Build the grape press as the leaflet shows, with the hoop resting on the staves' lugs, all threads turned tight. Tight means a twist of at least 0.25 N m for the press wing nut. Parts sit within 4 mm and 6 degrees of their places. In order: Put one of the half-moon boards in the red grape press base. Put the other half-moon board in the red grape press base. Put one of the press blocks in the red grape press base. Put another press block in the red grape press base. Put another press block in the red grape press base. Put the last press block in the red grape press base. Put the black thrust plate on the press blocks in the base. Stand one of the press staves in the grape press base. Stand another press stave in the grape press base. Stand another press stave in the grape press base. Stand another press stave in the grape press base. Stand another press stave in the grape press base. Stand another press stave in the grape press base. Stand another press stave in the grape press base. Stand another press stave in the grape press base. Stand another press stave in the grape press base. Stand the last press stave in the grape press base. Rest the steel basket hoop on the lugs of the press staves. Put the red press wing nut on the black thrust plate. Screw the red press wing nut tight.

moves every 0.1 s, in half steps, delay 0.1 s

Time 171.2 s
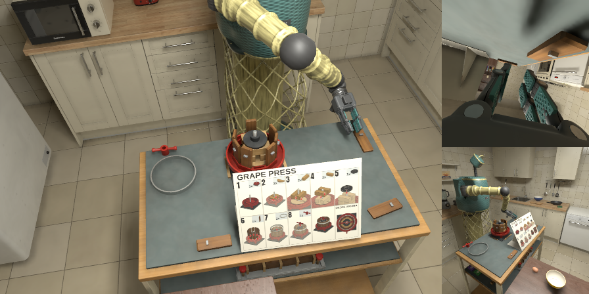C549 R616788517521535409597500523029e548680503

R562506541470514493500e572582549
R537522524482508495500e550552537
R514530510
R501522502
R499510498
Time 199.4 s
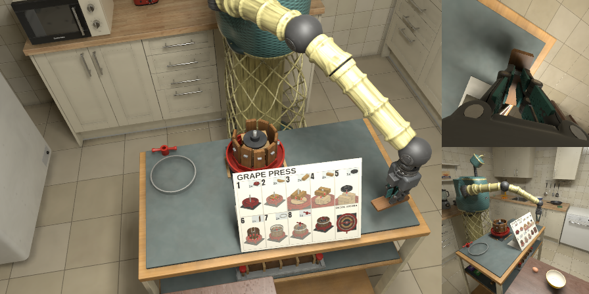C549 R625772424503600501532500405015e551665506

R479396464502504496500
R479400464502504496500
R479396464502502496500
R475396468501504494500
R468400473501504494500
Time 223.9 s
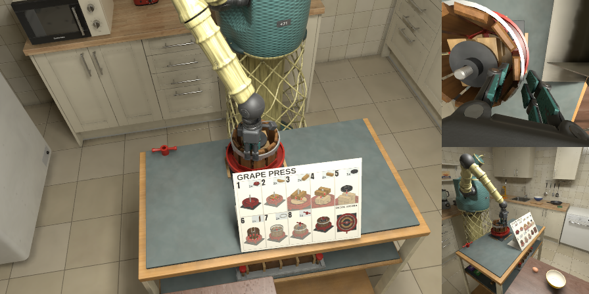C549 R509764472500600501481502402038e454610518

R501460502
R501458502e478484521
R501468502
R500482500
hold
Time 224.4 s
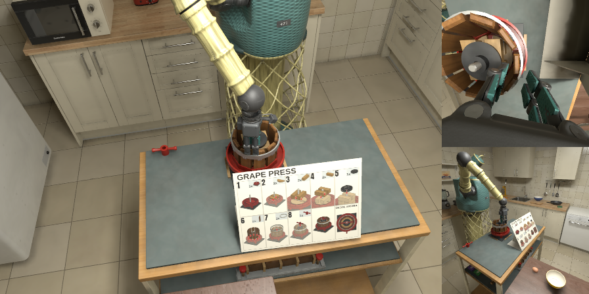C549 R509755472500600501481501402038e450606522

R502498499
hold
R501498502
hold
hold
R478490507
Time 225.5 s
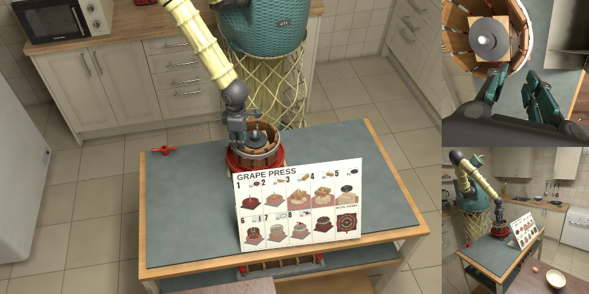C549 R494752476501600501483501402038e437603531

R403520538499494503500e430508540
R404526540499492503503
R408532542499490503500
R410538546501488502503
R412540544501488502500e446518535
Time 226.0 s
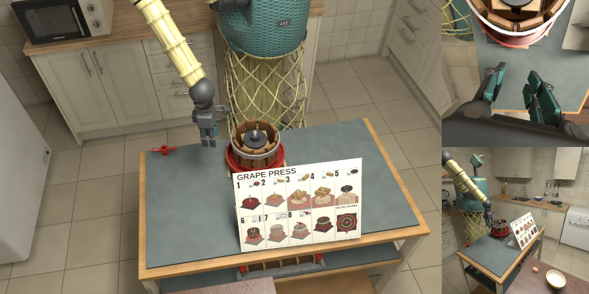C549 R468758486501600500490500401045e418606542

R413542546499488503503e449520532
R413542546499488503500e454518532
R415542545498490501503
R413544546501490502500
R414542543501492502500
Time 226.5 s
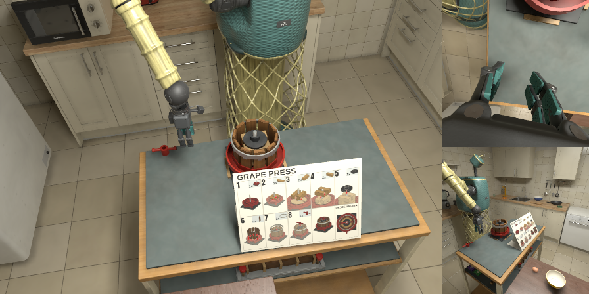C549 R444770499501600500501500400054e404611552

R415544542501494502500e483508511
R414546541499496503500e498504497
R421552536e493516493
R436554529500498500500e484530494
R463546517500498500500e490530485
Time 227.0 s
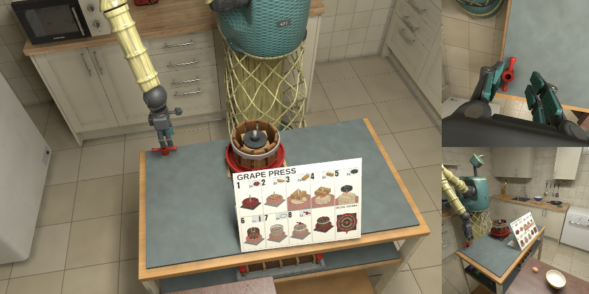C549 R421783510500600500506500400054e397616555

R487536506e501522476
R501520502e505512478
R504506500e505504490
Re502502496
hold
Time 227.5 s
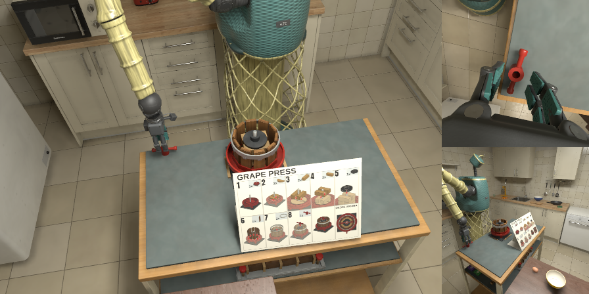C549 R415791512500600500507500400054e396621551

hold
hold
hold
hold
R503516501500502500500
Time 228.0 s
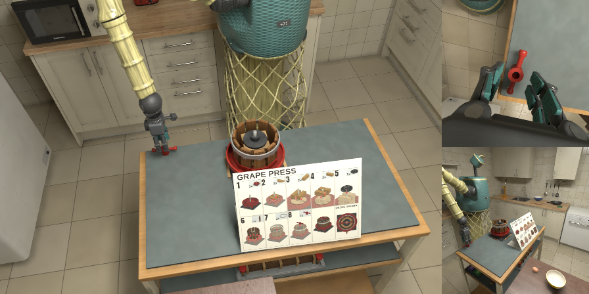C549 R416791512500600500507500400054e396621551

R504532500e505526471
R502536499501502502500e505528471
R499530498e502524477
R501516502e500512488
Re501502497
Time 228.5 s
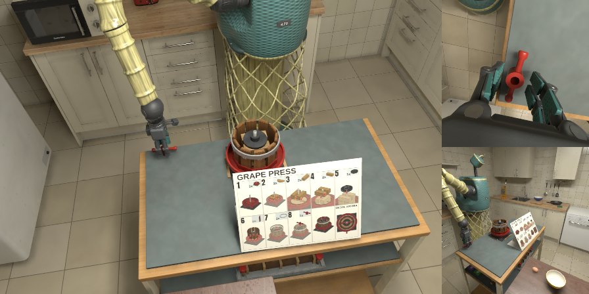C549 R416798512500600501505501400054e397627546

R503498501
R503498501498500501467
hold
hold
hold
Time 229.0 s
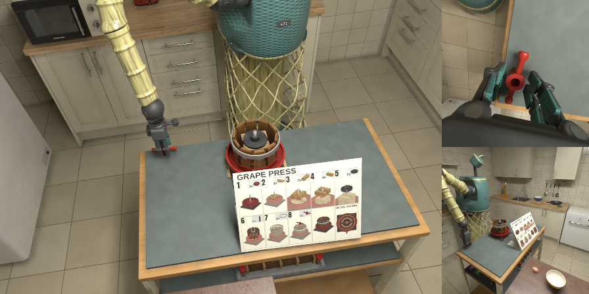C549 R416799512499600500505500400036e397627545

hold
hold
R504470500e497478521
R515440497500504500500
R543424494500512500500
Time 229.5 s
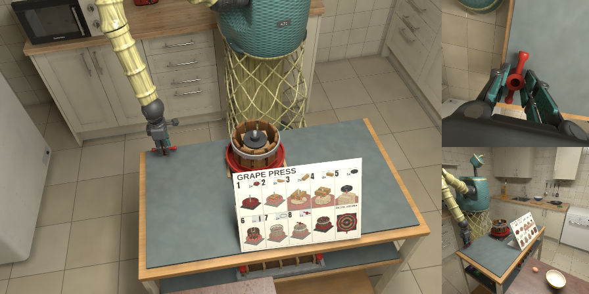C549 R416797512499600500505500400032e397625546

R573424489500520500500
R592428484501524502500e552444495
R599432484503524501500e549452495
R597436485500524500500e549458495
R594440483499524498500e547462496
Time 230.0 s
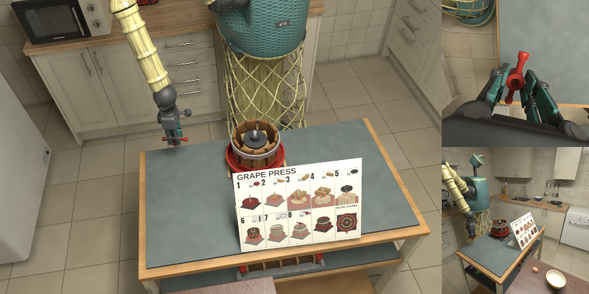C549 R434778508499600501488501401032e411609547

R592444481499524498500e547464496
R589446479501524497500e550464496
R590446478501524497500e553466497
R595444477500524500500e554468496
R599444480500524500500
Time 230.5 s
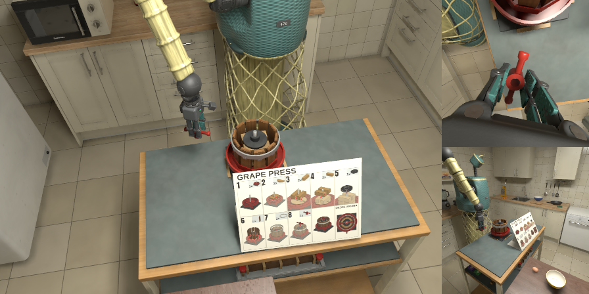C549 R459763503499600501466500406032e426597544

R599446480499524498500
R595450477499524498500
R596452476500526500500e558478494
R601456476502526499500e558482491
R602460477501526497500e567482490
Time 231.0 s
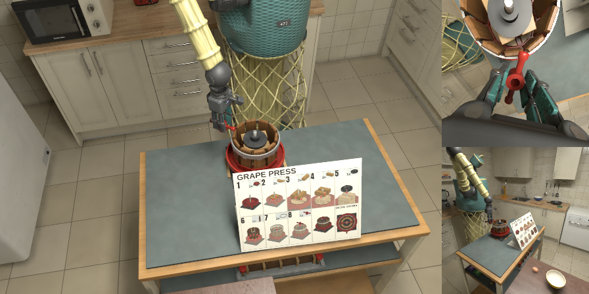C549 R485749497498600501445500417032e444589543

R605466478499528498500e575484487
R606474480499528498500
R602486482499528498500
R592498481499526498500
R555514489499516498500
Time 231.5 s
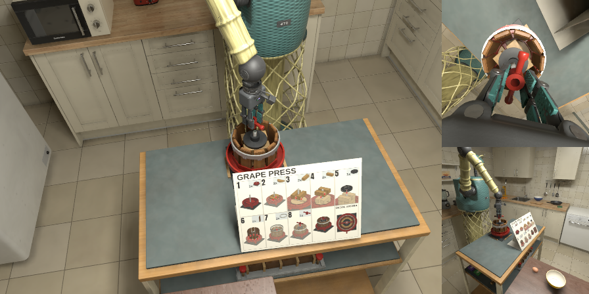C549 R513742491499600501425500434032e466585539

R515524497
R493518500
R493508500
hold
hold
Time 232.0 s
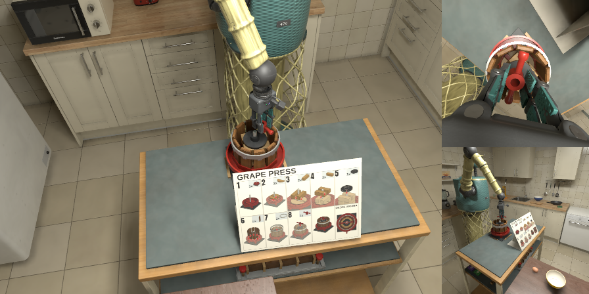C549 R519747489500600501421500439032e474587534

hold
R498498501
hold
hold
R485502507
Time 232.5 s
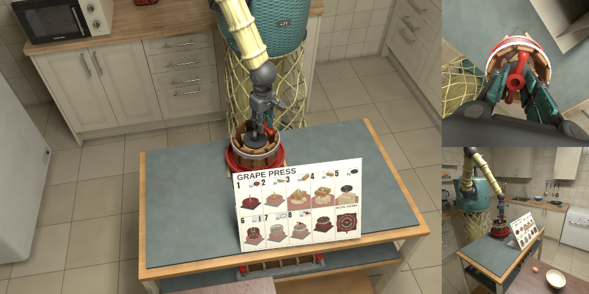C549 R519747489500600501421500439032e475587534

R470506512
R465510513
R470514509500498500500
R486516504
R497516502500508500500
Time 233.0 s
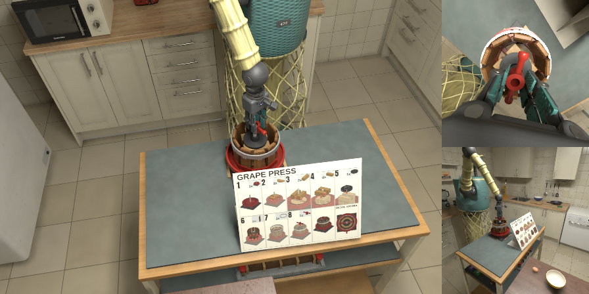C549 R512749491500600500421501439032e472587535

R503508501500546500500e532498498
R499502503501586502500
R499500503501606502500
R499500503501608502500
R499500503501608502500
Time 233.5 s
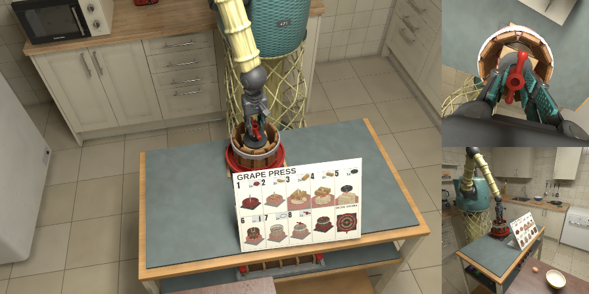C549 R512751491501600500401501487032e482585535

R499500503501610502500
R499500503502610503500
R501500502502608503500e564500511
R501500502502606503500
R501500502503608501500
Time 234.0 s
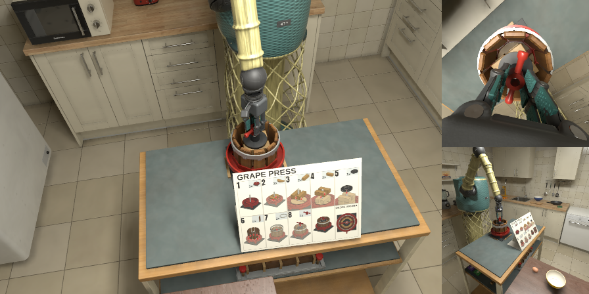C549 R512752491501600500437501578032e500583538

R501500502503608501500
R501500502504600502500
R501496502504560502500
R501492502501520502500
hold
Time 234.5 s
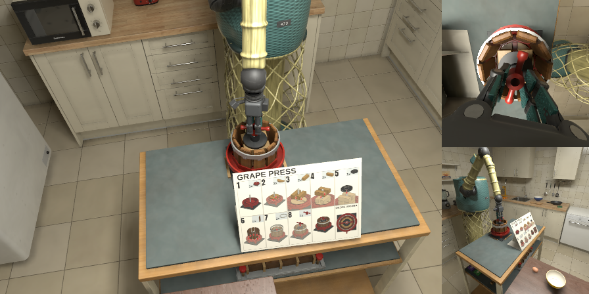C549 R512752491500600500520500598032e515584541

hold
R499496503500500500500
hold
hold
hold
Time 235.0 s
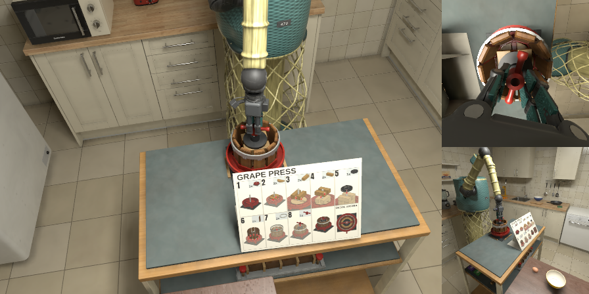C549 R512752491500600500522500598032e516584541

R501498502
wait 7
R501500502500500500512
hold
hold
hold
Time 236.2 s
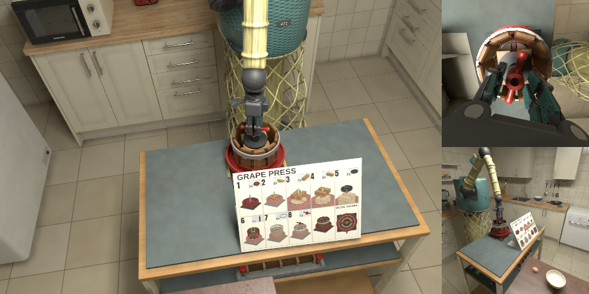C549 R512752492500600500522500598044e516584541

R500496500
R500480500
R499464498500498500482
R510470486
R521488470501500502460
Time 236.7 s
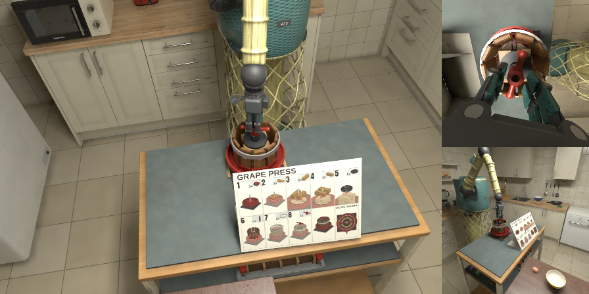C549 R512747491500600500521500598032e516582545

R518500450
R501502442
R473508458
R449514480499500498500
R438526507
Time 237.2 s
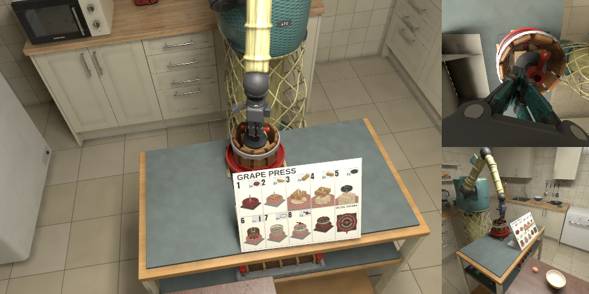C549 R511747480499600501521499598000e519585541

R436536529
R446526556498490501500
R462508581498478501500
R499498591500472500500
R539498587500470500500
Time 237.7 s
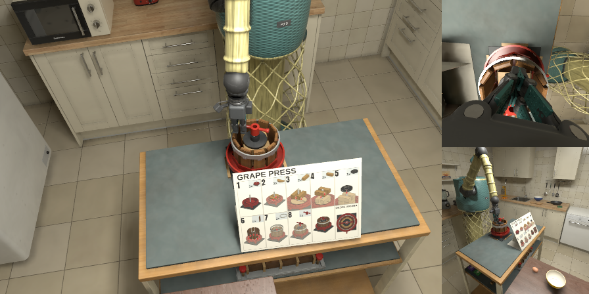C549 R497753493500600500511500599000e504585538

R574500560501472502500
R594502532501474502500e554498518
R601502502503472501500e554506510
R594500476502472499500e550512501
R566500444501470497500
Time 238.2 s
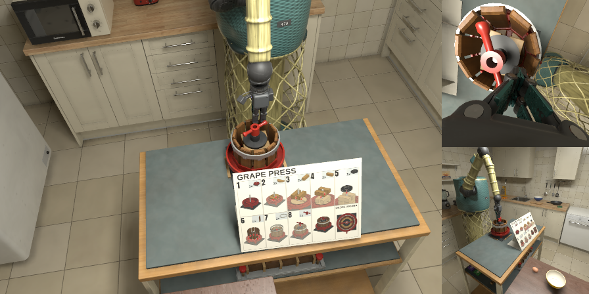C549 R519753503499600501484499599000e514582543

R539500416501470497500
R497502410500470500500
R457502414500472500500
R427500435499472498500
R409500458499472498500
